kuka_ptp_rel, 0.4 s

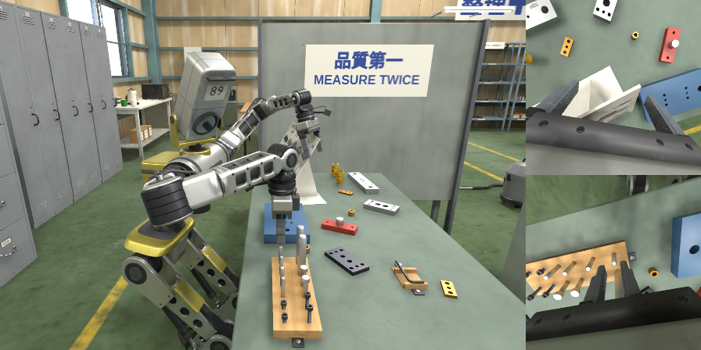R joints 118 60 -100 114 -71 97 -139, 379 -250 101, 0 0 -100, -22 98 0, 24. L joints 148 57 -119 108 -64 87 28, 415 253 209, 28 -9 -95, -30 -96 1, 110. Torso joints 239. Base. Camera 514 -1013 509, -22 93 -30, 97 23 0

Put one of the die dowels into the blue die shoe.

R: PTP_REL {A1 -1.42, A2 0.28, A3 -0.56, A4 1.16, A5 -1.61, A6 -1.31, A7 0.54}
